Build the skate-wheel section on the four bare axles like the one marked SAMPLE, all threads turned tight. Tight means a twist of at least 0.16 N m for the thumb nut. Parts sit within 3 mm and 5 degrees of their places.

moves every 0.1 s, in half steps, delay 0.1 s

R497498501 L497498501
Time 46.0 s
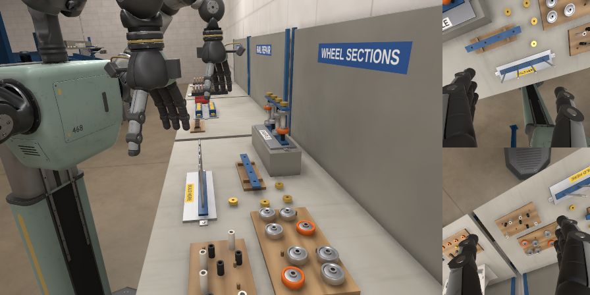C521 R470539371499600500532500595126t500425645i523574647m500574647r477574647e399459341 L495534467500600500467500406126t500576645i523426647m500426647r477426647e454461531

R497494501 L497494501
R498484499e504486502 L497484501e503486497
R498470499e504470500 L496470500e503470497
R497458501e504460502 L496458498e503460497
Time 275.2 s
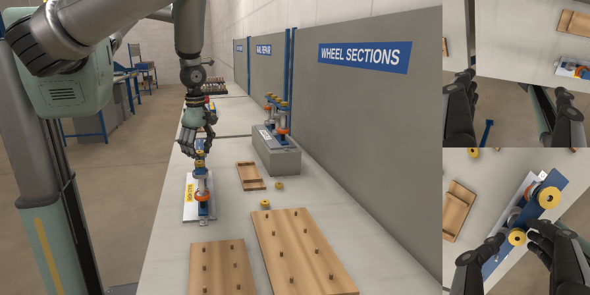C521 R480580451500600500443500418036t500473645i523526647m500526646r477526647e487465390 L470547557500600500517500401126t500576645i523426647m500426647r477426647e408457593

R496498498500392500500
R496498498500390500500e495484507
R497498497500388500500
R497500497500390500500
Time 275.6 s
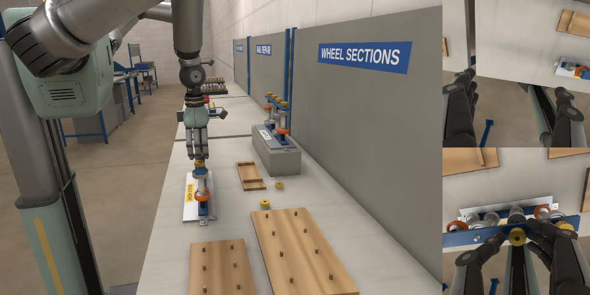C521 R480579451500600500522500403036t500473645i523526647m500526646r477526647e486461392 L470547557500600500517500401126t500576645i523426647m500426647r477426647e408457593

R497500497500392500500e493484512
R497498497498390499500
R497498497498390499500
R497498497500390500500
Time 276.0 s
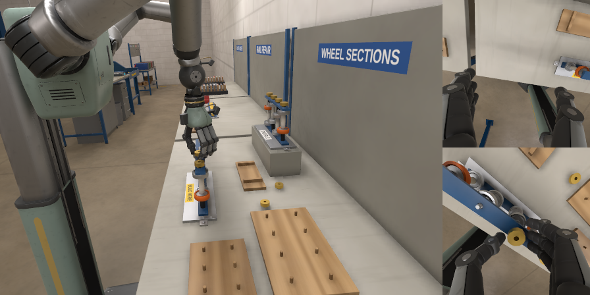C521 R480579451500600500587500450036t500473645i523526647m500526646r477526647e485458394 L470547557500600500517500401126t500576645i523426647m500426647r477426647e408457593

R497500497500396500500e494486510
R499500497500436500500
R499498497500480500500
hold
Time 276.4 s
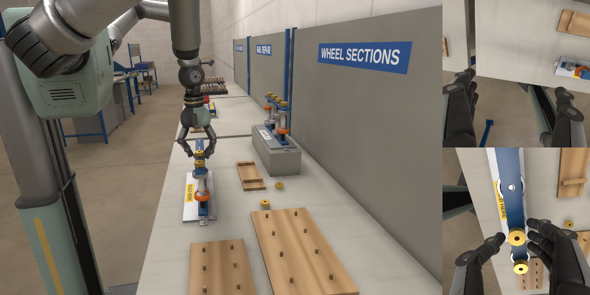C521 R479580450500600500600500508036t500473645i523526647m500526646r477526647e484456396 L470547557500600500517500401126t500576645i523426647m500426647r477426647e408457593

R499498497500500500500
hold
Rt500502500i500498500m500499500r500498500
Rt500505500i500495500m500495500r500494500
R496500498500502500500t500505500
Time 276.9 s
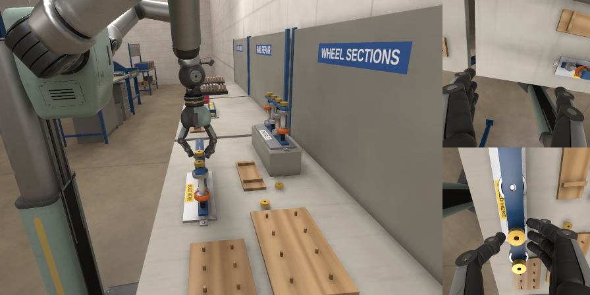C521 R480579450500600500600500508034t500474645i523524647m500525646r477524647e484456396 L470547557500600500517500401126t500576645i523426647m500426647r477426647e408457593

R496500498500504500500t500505500i500495500m500495500r500494500
R497498497500510500500t500505500i500495500m500495500
R499498497502536501500t500503499i500499499m500499499r500498499
R499498497502566501500t500512496i500495498m500494498r500494498
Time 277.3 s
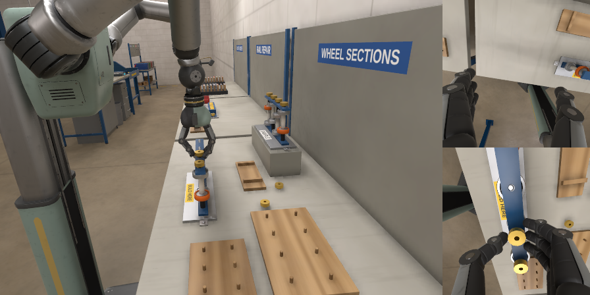C521 R479579451500600500600500495026t500479645i523519646m500522647r477518647e484456395 L470547557500600500517500401126t500576645i523426647m500426647r477426647e408457593

R499500497500590500500t500521491i500491497m500489496r500490496
R498500499501602498500t500522490i500490497m500487496r500489496e506514496
R501498498501608498500t500522490i500491497m500485495r500491497
R503498497500610500500t500518492i500495499r500495499
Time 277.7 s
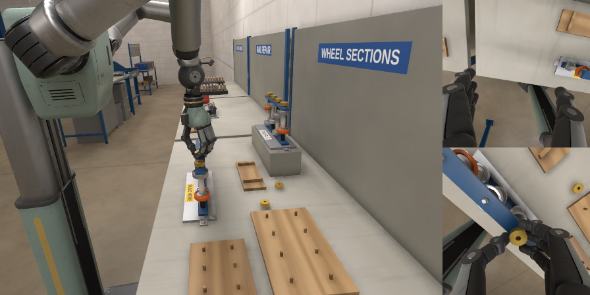C521 R479580451500600500571500429022t500483643i523510643m500523646r477508643e486460393 L470547557500600500517500401126t500576645i523426647m500426647r477426647e408457593

R504498495502610501500t500515494i500499500m500485496r500499500e506514490
R503498493503610499500t500511495i500502501m500488497r500502501
R503498493501610498500t500508497i500504502m500489498r500504502
R500498494500612500500t500506498i500505502m500491498r500505502
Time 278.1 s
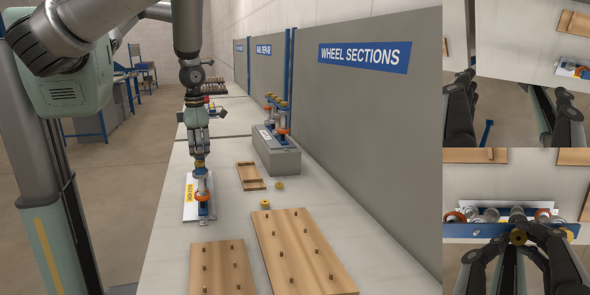C521 R480580451500600500496500400023t500482644i523509644m500523646r477508643e487463391 L470547557500600500517500401126t500576645i523426647m500426647r477426647e408457593

R500498494500612500500t500506499r500505502e505514489
R500500494502610501500t500505498i500503501m500493498
R500500494500608500500t500505498i500503501m500492498
R498500495500610500500m500494499r500502501e505514493
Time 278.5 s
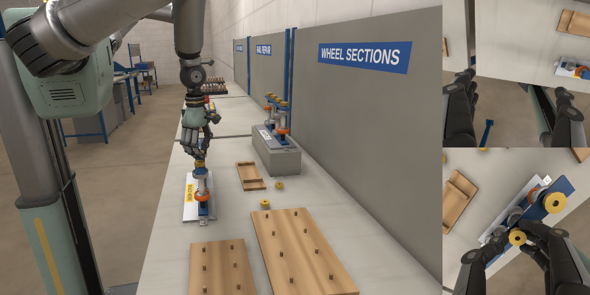C521 R480579451500600500423500436024t500481645i523513645m500522647r477512645e488467389 L470547557500600500517500401126t500576645i523426647m500426647r477426647e408457593

R498500495501610498500t500505499m500493499
R498498495503610499500t500506498m500492498
R498498495502610501500t500507498r500500499e504516491
R498500495502610501500i500499500m500492498r500499500
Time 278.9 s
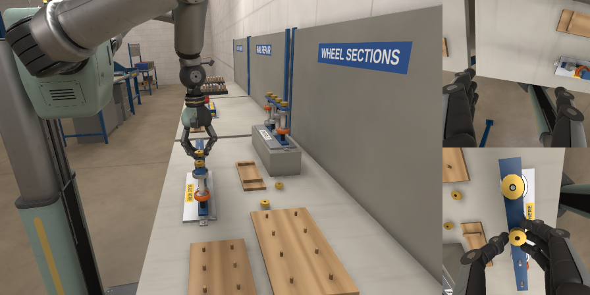C521 R480579451500600500401500514024t500480645i523515646m500522647r477513646e489470387 L470547557500600500517500401126t500576645i523426647m500426647r477426647e408457593

R498500495500610500500t500506498
R498500495500610500500e503514497
R497500497500610500500i500501500m500493498
R497500497501610498500t500504499m500494499r500501500
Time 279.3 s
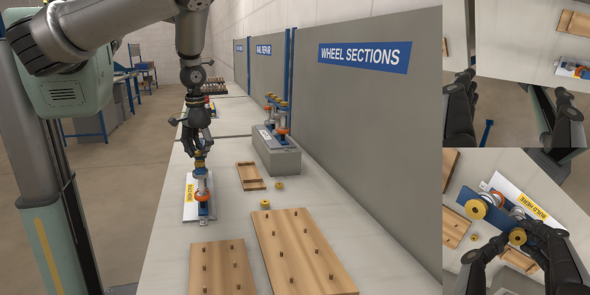C521 R480580450500600500443500582024t500481645i523514646m500522647r477512646e490473386 L470547557500600500517500401126t500576645i523426647m500426647r477426647e408457593

R497500497503612499500t500503499r500502500e502514494
R497500497502610501500t500502499i500501500
R497500497502608501500
R498500499500610500500t500503499m500492498e503512497
